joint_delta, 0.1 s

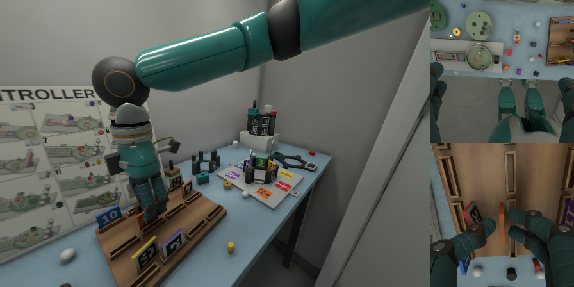R joints 88 48 -88 102 85 -72 -114, 439 -113 58, -1 1 -100, -99 -12 1, 13, tips 0 -16 145, 12 15 147, -12 14 147. L joints 121 64 -89 107 -64 86 -24, 415 143 322, 0 0 -100, 0 -100 0, 126, tips 0 75 145, 12 -74 147, -12 -74 147. Torso joints 476. Base. Head -42 21. Camera 177 -62 288, 69 -63 -36, -67 -74 0

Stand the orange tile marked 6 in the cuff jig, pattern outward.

R500500500500500500500494t500504500i500495500m500496500 B500500500
